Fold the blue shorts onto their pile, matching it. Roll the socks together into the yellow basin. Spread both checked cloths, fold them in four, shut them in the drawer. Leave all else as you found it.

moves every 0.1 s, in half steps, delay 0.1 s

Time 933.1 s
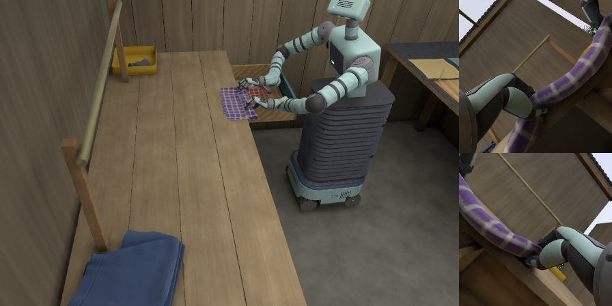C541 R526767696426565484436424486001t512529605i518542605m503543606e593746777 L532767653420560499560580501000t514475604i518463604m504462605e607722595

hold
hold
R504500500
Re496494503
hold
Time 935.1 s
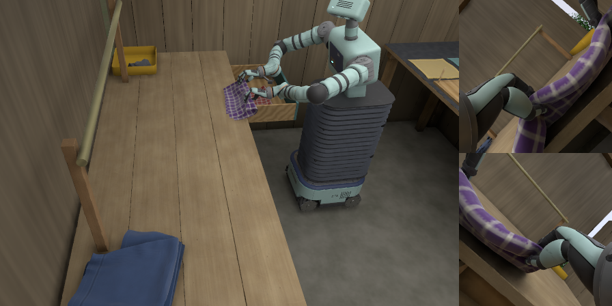C541 R525754695438578487424437483001t512529605i518542605m503543606e587736778 L531754653436577499577564501000t514475604i518463604m504463605e606703592

R494470499502500488500 L494470499501500487500
R496478500503500490500 L496478498500500491500
L498488499
hold
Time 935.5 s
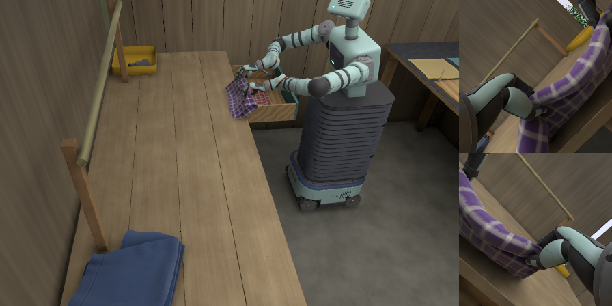C541 R524749695445583488419444482001t512529605i518542605m503543606e585733777 L530749653444583499583556501000t514475604i518463604m504463605e606697592

R503498499 L502498501
hold
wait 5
R500492500499498497500 L502490501499500497500
R497482501501498494500 L500482500499500493500
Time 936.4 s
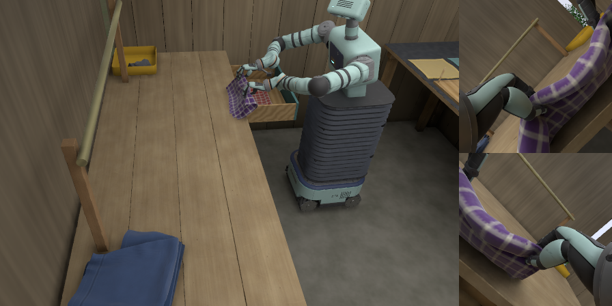C541 R524748695445583488419444482001t512529605i518542605m503543606e585732777 L530749653444583499583556501000t514475604i518463604m504463605e606697592

R496472500502500492500e486474497 L496472500500500491500
R494466499503500490500 L494466499500500491500
R494462499503500490500 L494462499501500489500e503458504
R496462500501500489500 L496460500501500489500
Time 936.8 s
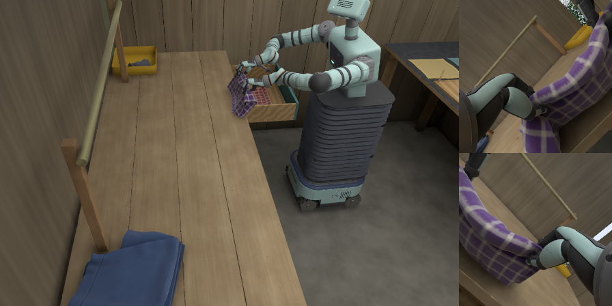C541 R522742695451586489416450481001t512529605i518542605m503543606e582726776 L528742653449586499586551501000t514475604i518463604m504463605e606690592

R497462501500500491500 L497462501500500491500
R498462499502500492500 L497462501499500493500
R498462499504500493500 L498462499499500493500
R500464500501500494500 L500464500500500491500
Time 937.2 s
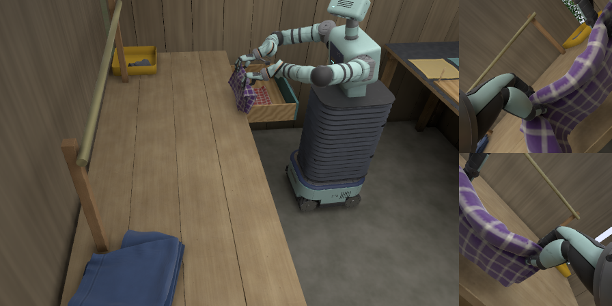C541 R521734695457590490412456480001t512529605i518542605m503543606e580721774 L527734653455589499589545501000t514476604i518463604m504463605e607683593

R500470500501500494500 L502468501
R502478501 L502478501500502496500
R503486499 L502490501e500488504
Re497494501 Le500490504
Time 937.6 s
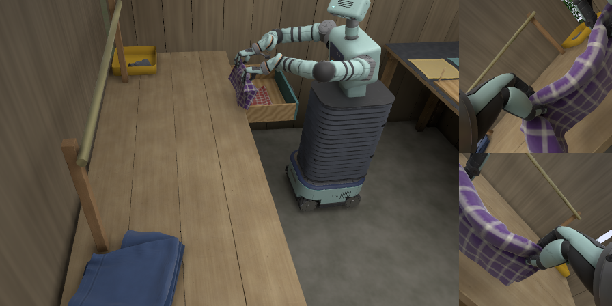C541 R521728695460591491411459480001t512529605i518542605m503543606e579719773 L527729653459591500591541500000t514476604i518463604m504463605e608679593

hold
hold
hold
hold
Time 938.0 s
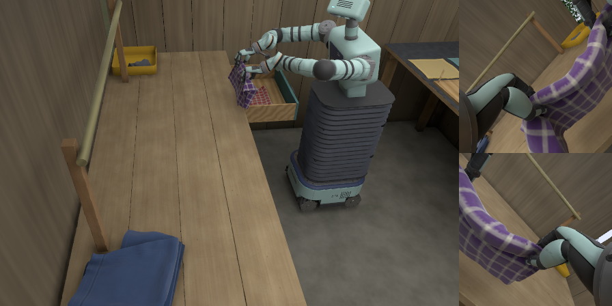C541 R521728695460591491411459480001t512529605i518542605m503543606e579718773 L528729653459591500591541500000t514476604i518463604m504463605e608678594

hold
hold
hold
L503498499
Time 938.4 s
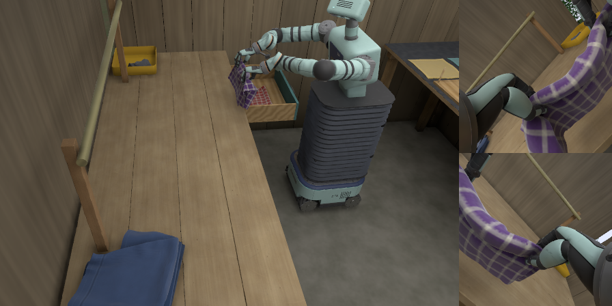C541 R521728694460591491411459480001t512529605i518542605m503543606e579718773 L527729653459591500591541500000t514476604i518463604m504463605e608678594

R502500501
hold
hold
hold
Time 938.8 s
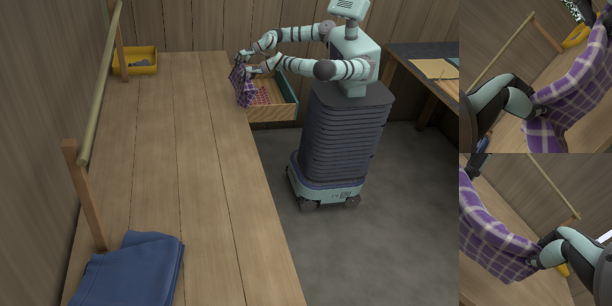C541 R521729695460591491411459480001t512529605i518542605m503543606e579718773 L527729653459591500591541500000t514476604i518463604m504463605e608678593

hold
hold
hold
hold
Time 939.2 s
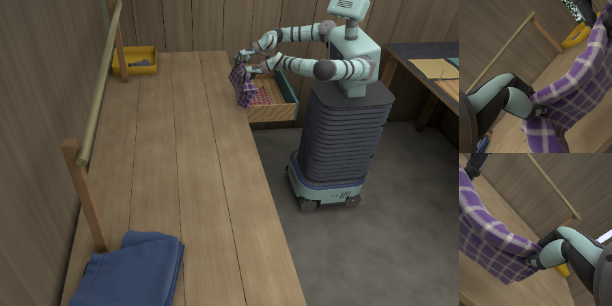C541 R521729695460591491411459480001t512529605i518542605m503543606e579718773 L527729653459591500591541500000t514476604i518463604m504463605e608678593

B497495500
B490484500
B481471500
B475460499
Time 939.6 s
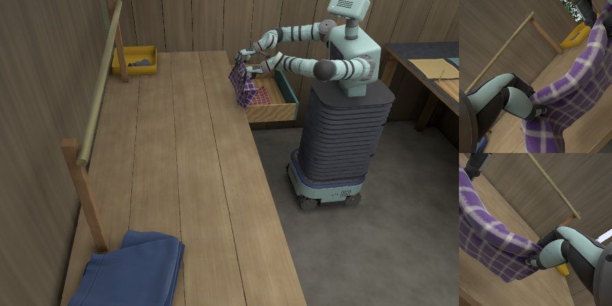C541 R524729700460591492411459480001t512529605i518542606m503543606e582718780 L530729658460592500592540501000t514476604i518463604m504463605e611678601

B471455499
B470454499
B473457499
B478464499
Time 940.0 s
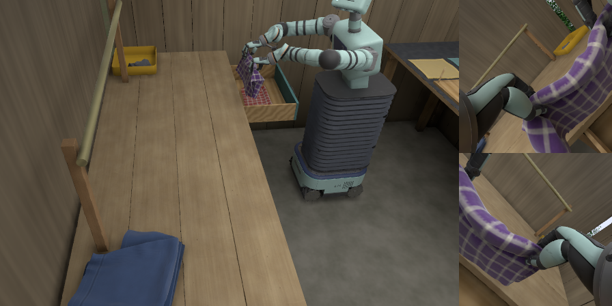C541 R534728724460591491411459480001t512529605i518542606m503543606e591718802 L540728682459591500591541500000t514476604i518463604m504463605e620678622

B484475499
B492488500
hold
hold
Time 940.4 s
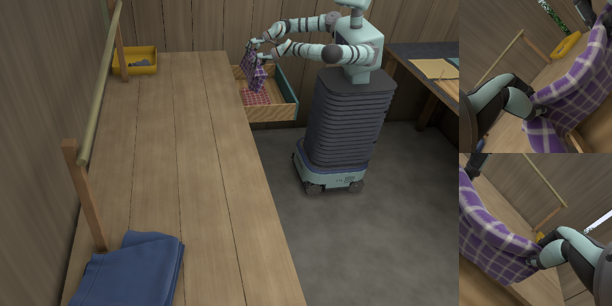C541 R537728732460591491411459481001t512529605i518542606m503543606e595718809 L543728690459591500591541500000t514476604i518463604m504463605e624678630

hold
hold
hold
hold
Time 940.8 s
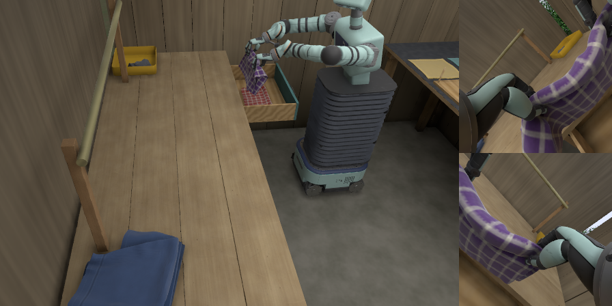C541 R537728731460591491411459480001t512529605i518542606m503543606e595718809 L543728689459591500591541500000t514476604i518463604m504463605e623678630

hold
hold
hold
hold
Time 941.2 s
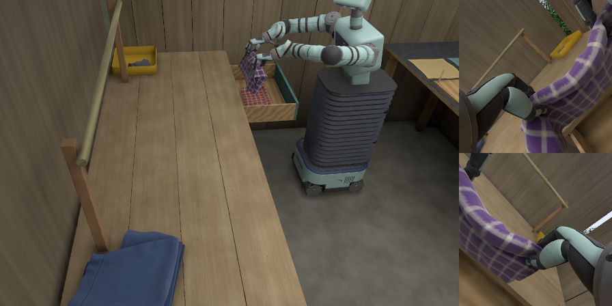C541 R537729731460591491411459480001t512529605i518542606m503543606e595718809 L543729689459591500591541500000t514476604i518463604m504463605e623678630

hold
hold
hold
hold
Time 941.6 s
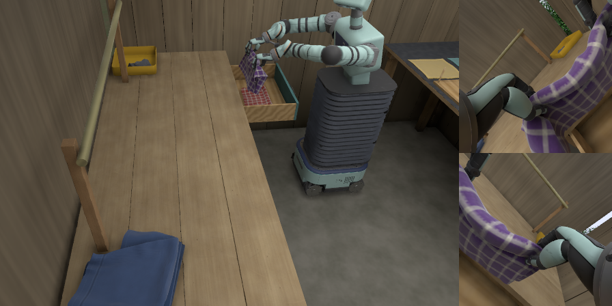C541 R537729731460591491411459480001t512529605i518542606m503543606e595718809 L543729689459591500591541500000t514476604i518463604m504463605e623678630

hold
hold
hold
hold
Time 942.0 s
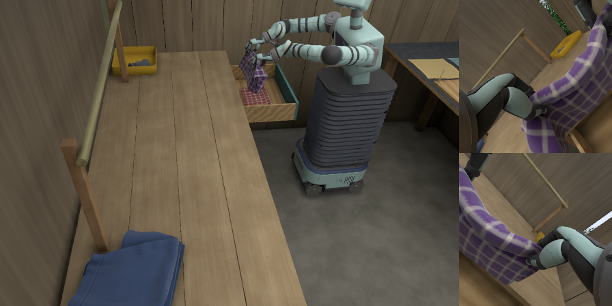C541 R537729731460591491411459480001t512529605i518542606m503543606e595718809 L543729689459591500591541500000t514476604i518463604m504463605e623678630

hold
hold
hold
hold
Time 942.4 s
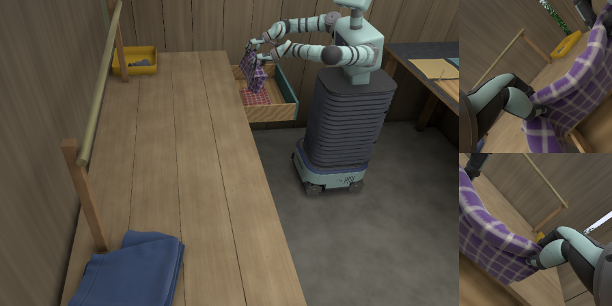C541 R537729731460591491411459480001t512529605i518542606m503543606e595718809 L543729689459591500591541500000t514476604i518463604m504463605e623678630

hold
hold
hold
hold
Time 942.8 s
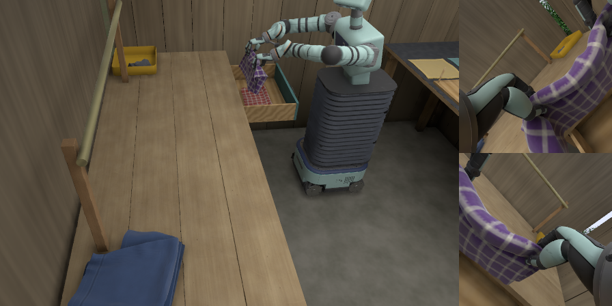C541 R537729731460591491411459480001t512529605i518542606m503543606e595718809 L543729689459591500591541500000t514476604i518463604m504463605e623678630

hold
R500506512 L501506510
R499514522 L499514522
R497522535 L497522535
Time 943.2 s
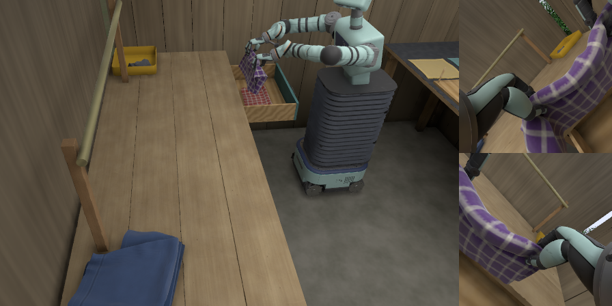C541 R537730733460591491411459480001t512529605i518542606m503543606e596718812 L543730691459591500591541500000t514476604i518463604m504463605e622679631

R496528541 L496528541
R496534541 L497532542
R497536539 L497534539
R497538535 L497538535500498500500
